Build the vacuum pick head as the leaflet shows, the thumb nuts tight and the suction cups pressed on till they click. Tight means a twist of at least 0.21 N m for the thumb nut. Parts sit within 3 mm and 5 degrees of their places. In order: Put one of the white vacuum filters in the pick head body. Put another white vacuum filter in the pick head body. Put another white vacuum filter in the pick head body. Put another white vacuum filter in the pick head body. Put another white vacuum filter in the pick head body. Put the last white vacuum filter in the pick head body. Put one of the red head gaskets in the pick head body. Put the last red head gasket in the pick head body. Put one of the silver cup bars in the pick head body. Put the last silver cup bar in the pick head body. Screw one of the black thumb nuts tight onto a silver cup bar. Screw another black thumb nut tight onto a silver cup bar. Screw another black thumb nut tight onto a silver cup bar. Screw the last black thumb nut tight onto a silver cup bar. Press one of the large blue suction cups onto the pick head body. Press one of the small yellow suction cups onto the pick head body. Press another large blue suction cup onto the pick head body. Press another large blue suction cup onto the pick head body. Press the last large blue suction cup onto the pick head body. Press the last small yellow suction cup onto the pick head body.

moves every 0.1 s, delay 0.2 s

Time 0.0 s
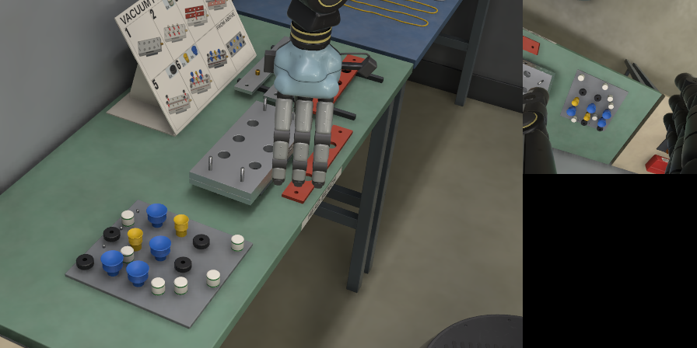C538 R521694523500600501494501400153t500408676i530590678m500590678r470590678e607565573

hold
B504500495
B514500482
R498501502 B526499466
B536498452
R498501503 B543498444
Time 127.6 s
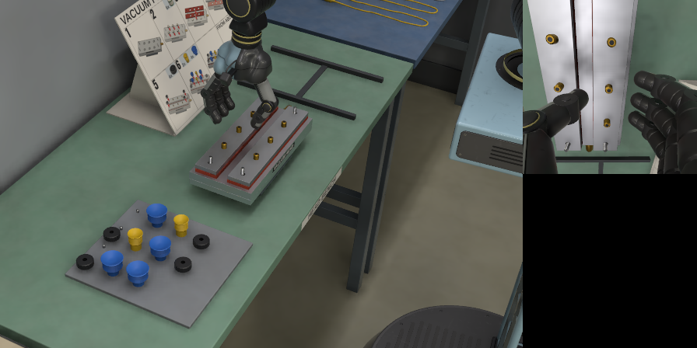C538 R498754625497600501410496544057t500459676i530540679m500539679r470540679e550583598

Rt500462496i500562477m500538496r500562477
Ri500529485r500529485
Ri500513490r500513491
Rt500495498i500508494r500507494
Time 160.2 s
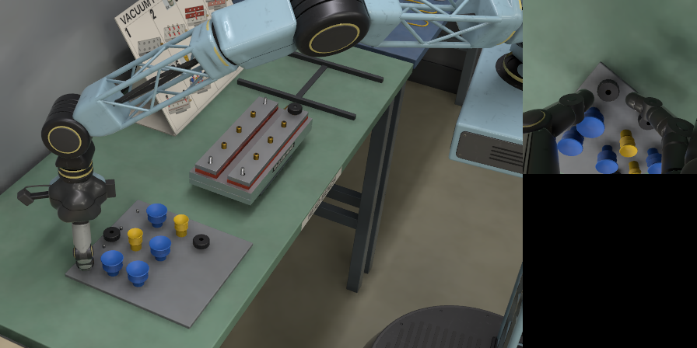C538 R428774538500600500481500598041t500467676i530622659m500531678r470625657e527645537

R500506500
R500503500
hold
hold
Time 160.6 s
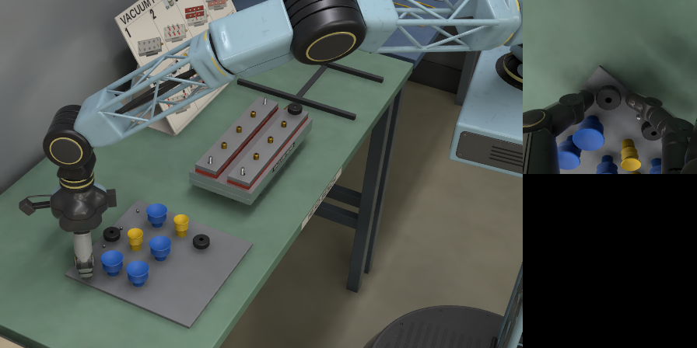C538 R428778538500600500481500598041t500467676i530622659m500531678r470625657e526648537

Rt500503500i500502498m500496500
Rt500505500m500495500
hold
Rt500505500m500495500
Rt500505500m500495500
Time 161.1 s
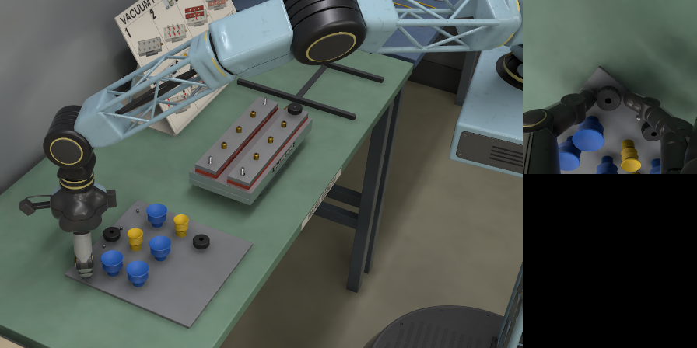C538 R428778538500600500481500598035t500470676i530621660m500528678r470625657e526648537

Rt500505500m500495500
Rt500502499m500496499r500499501
Rt500506498i500500499m500490497r500496504
Rt500510496i500496503m500483494r500493506
Rt500511496i500493505r500491507
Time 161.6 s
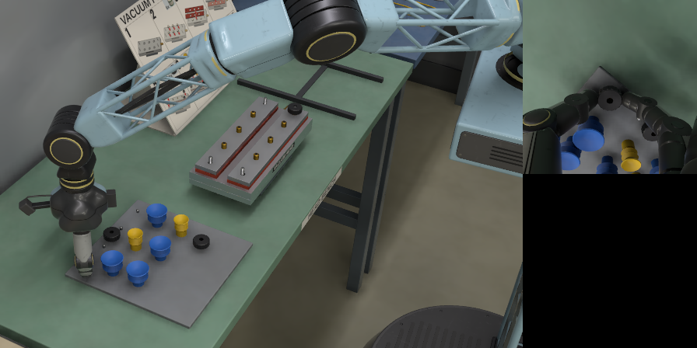C538 R428778538500600500481500598029t500473676i530621660m500525678r470625657e526648537

Rt500512497i500494504m500482494r500490508
Rt500511497i500497502r500494505
Ri500499500r500497502
Rr500498501
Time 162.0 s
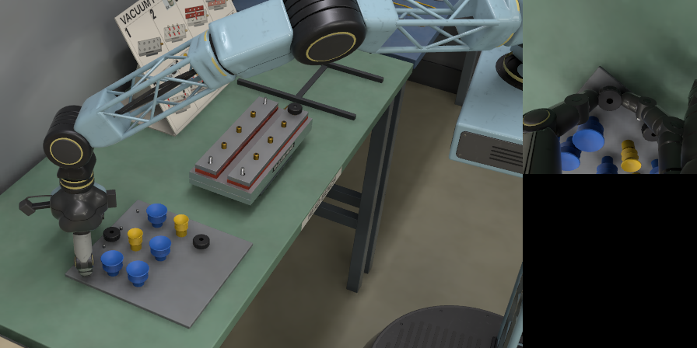C538 R428778538500600500481500598026t500474675i530608670m500523678r470611668e526648537

Rr500498501
R500496501i500504497r500496502
R500489501r500495503e503494497
R500477500500498500500t500509497m500485495r500495503e505486497
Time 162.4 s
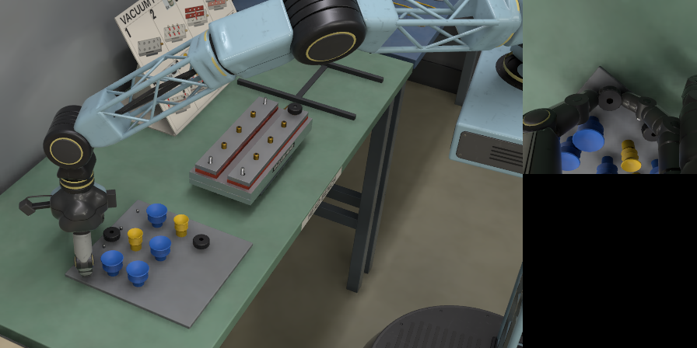C538 R428778538500600500481500598026t500474675i530603674m500523678r470608670e526648537

R501465500500496500500t500506498m500491497r500495503e507477499
R507458505500489500500t500505499
R517454512500479500500i500507496m500492498r500499500
R528460520500470500500m500491497
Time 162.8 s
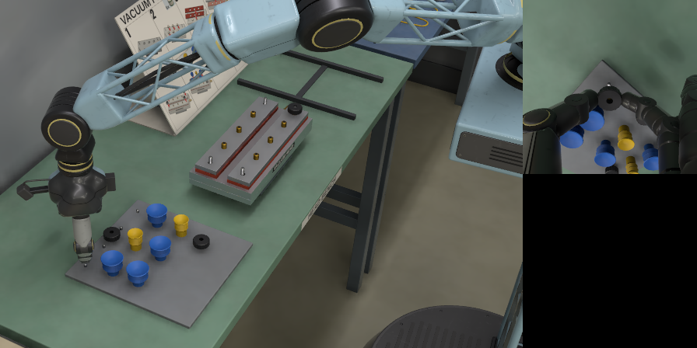C538 R428767538500600500476500597027t500474676i530602674m500524678r470602674e528642537

R536474526500466500500t500507498m500489497r500499500
R538488528500464499500t500508497m500488496r500497501
R537495527501464499500t500510497i500502499m500486495r500496502
R537498525501464499500t500511497m500484495r500496502
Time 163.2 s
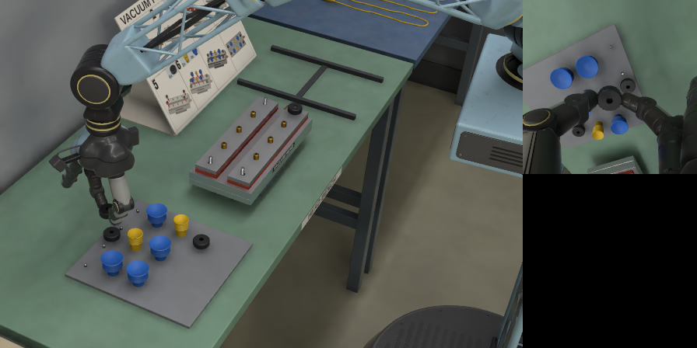C538 R441753547499600499435500576027t500473676i530607671m500524678r470600674e535619542

R536499524501464499500m500482494r500496501e509472523
R534500525500465499500e508475524
R533500524500465499500t500511496r500499500e507477527
R534500524500465499500
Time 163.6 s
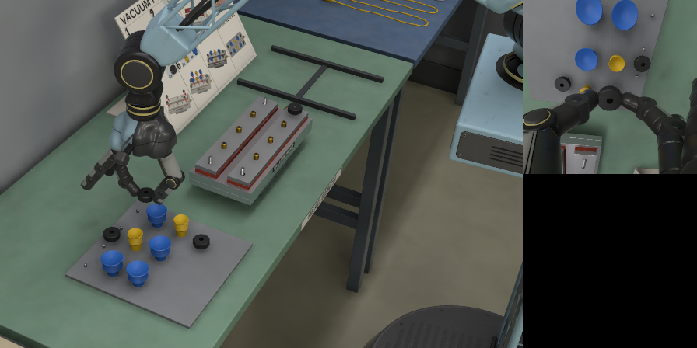C538 R457752558499600500405499530026t500474676i530608670m500523678r470595676e540604552

R534499525500465499500
R535499525500464500500
R536500526500464500500
R539500528501465499500
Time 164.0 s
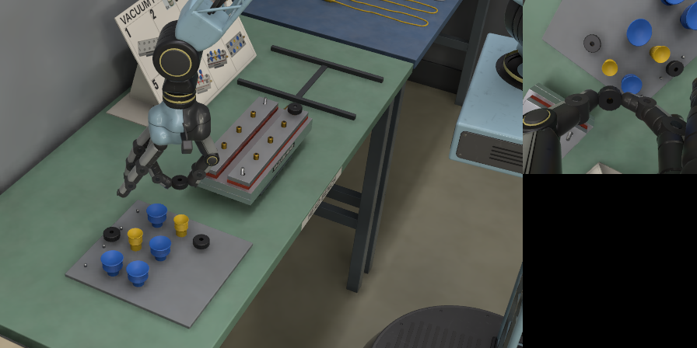C538 R472752568499600500403499476026t500474675i530608670m500524678r470595676e544594566

R542499530501465499500
R541499529500468499500
R537500527500475499500
R528502520500483499500
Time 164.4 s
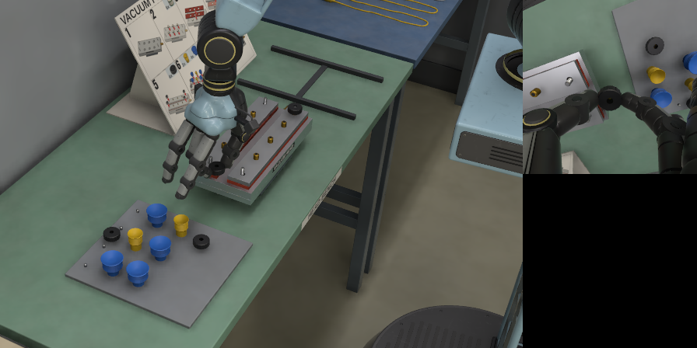C538 R489752581499600500430500429026t500474675i530608670m500524678r470595676e549585581

R518505512500489499500
R509505506500495500500
R503503503500499499500
Rt500509497m500485495
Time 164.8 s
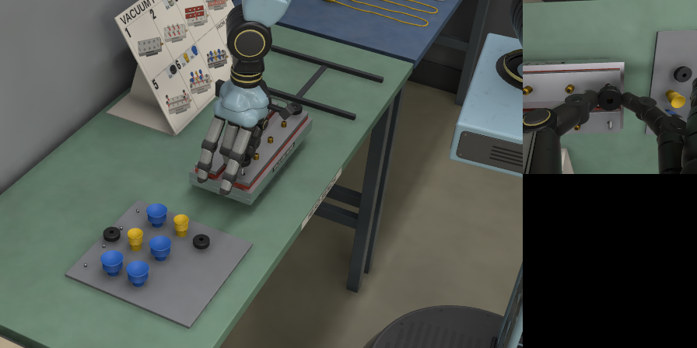C538 R500754588499600500449500414026t500474675i530608670m500524678r470595676e553581591

Rt500505499i500499500m500490497r500499501
R500500500500500500500t500504499i500500499m500492498r500501500
R500501500i500499500
R499502499i500496502r500502499
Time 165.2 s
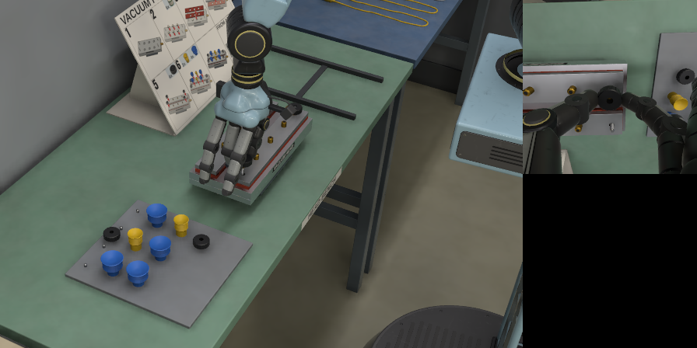C538 R500754588500600500449500414027t500474676i530607671m500524678r470595676e552581591

R498504499i500493504m500492497r500502499
R499505500
R500505501
R500505500
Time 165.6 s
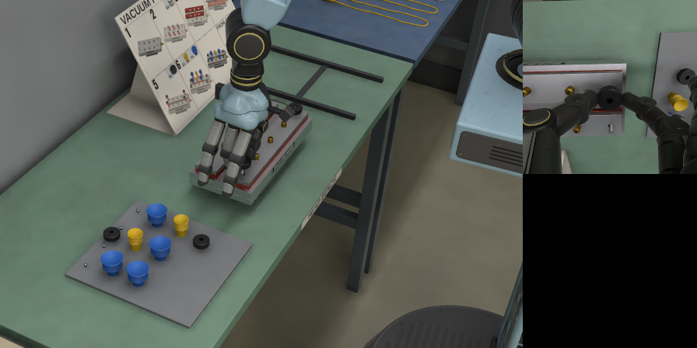C538 R500755588500600500449500414027t500473676i530602673m500524678r470596675e552582591

R500506500
R500506500
R500504500
R500503501
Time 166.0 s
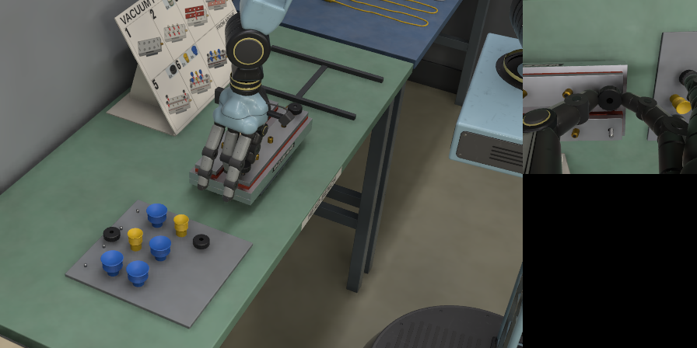C538 R500758588500600500449500414028t500473676i530600674m500524678r470597675e550584591

R500503501t500506498i500498501m500491497
R500500500t500507498m500488497r500499500
Rt500507498i500497501m500487496
Rr500499501
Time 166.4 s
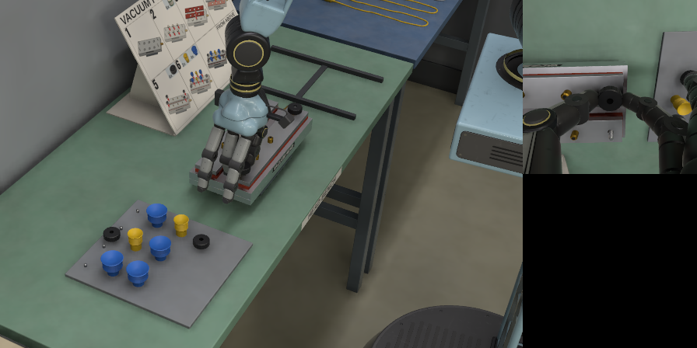C538 R500759588500600500449500414027t500474676i530599675m500524677r470597675e549585591

Ri500497501r500499501
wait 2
R498500497t500506498m500489497
R498500492t500503499m500495499
R504500485t500501500i500501500m500501500
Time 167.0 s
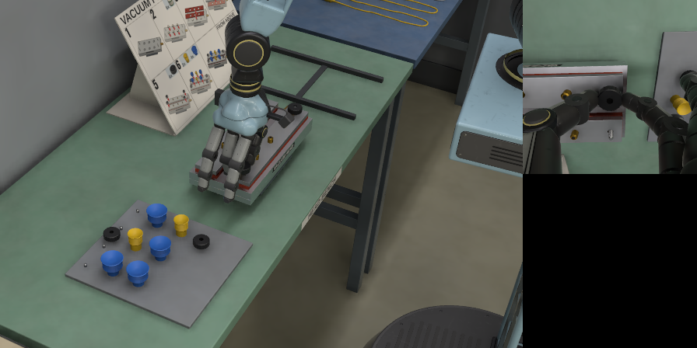C538 R500758588500600500449500414027t500474676i530596676m500524678r470595676e549585591

R509500478t500502499m500503500
R504500474500500501500t500503499m500505501
R495501476i500499500
R484500483t500503499m500504500
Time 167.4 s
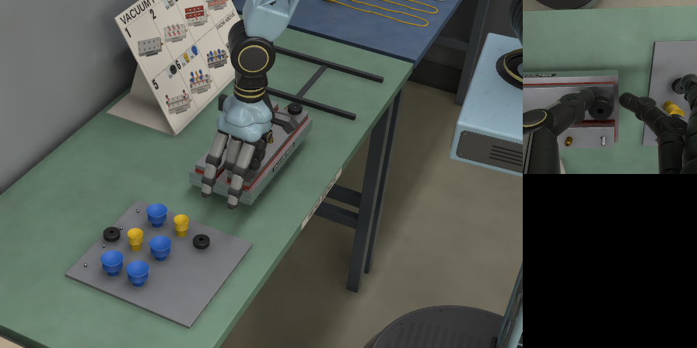C538 R502758582500600500449500414033t500467677i530597676m500523677r470595676e550584588

R478500491t500501499m500505500
R475500501i500502499r500502499
R475500512m500502500
R483500521t500496500
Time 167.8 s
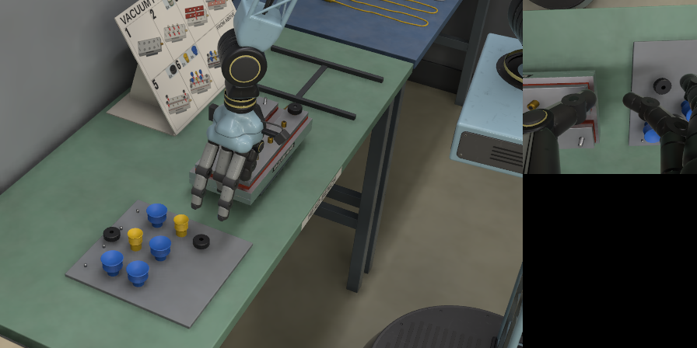C538 R496758575500600500449500414034t500471675i530595676m500528678r470595676e548586582

R493501525t500494501
R505501523t500493501
R515501518t500492502
R522500510t500492502
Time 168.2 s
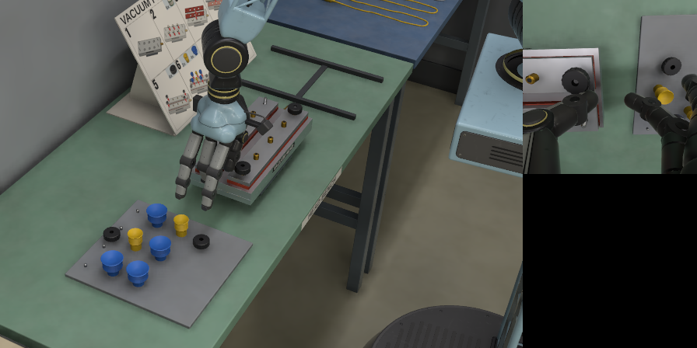C538 R490758583500600500449500414034t500473674i530597675m500529678r470597675e546588587

R527500500t500492502
R525500488
R518501481t500499500
R507500478t500502500
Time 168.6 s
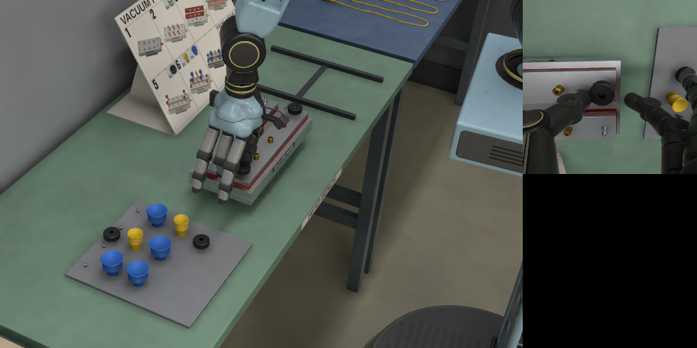C538 R500758585500600500449500414044t500462676i530597675m500529678r470597675e549585589

R497500478t500504500
R486500484t500505499
R478500491t500507499
R472499501t500508499
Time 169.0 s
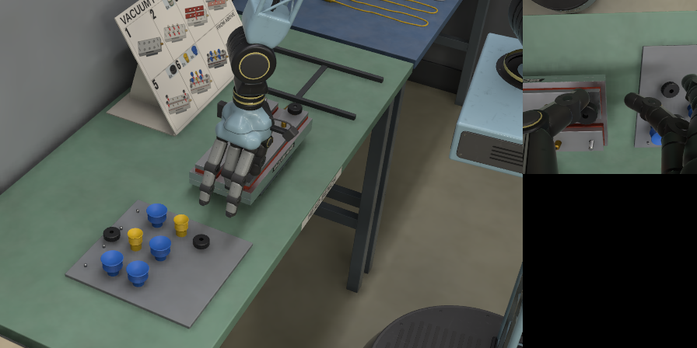C538 R501758577500600500449500414045t500461677i530597675m500529678r470597675e550584584

R471500514t500507499
R481500523
R493500525
R505500523t500496501e501498512
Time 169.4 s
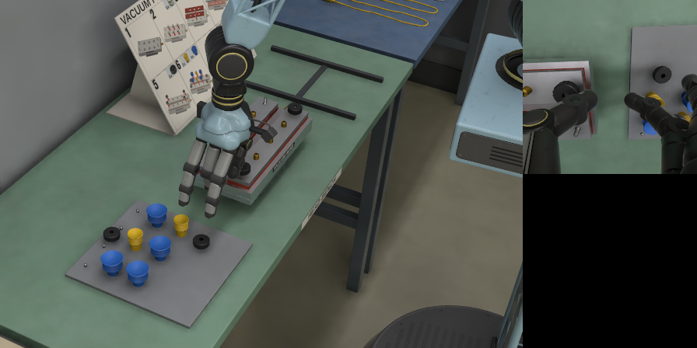C538 R490758578500600500448500414033t500473675i530597675m500529678r470597675e547587584

R514501519t500494501
R522501510t500493501
R528501500t500492501
R528501488t500494501
